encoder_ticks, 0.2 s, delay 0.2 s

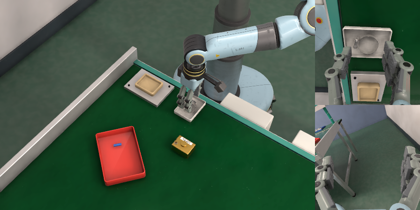R joints -2 43 43 -34 79 -104, 397 -490 154, 72 68 -10, 62 -71 -33, 104. L joints -22 42 101 40 -76 -37, 260 446 47, 1 -1 -100, 70 71 0, 54. Torso joints 572. Camera 469 1239 1103, -8 -60 -80, -99 15 -1
2029,2537,2541,1658,2942,866,104,1803,2525,3202,2505,1186,1626,54,572

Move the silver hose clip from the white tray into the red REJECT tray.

2029,2537,2542,1658,2942,866,104,1808,2516,3191,2502,1185,1591,54,572
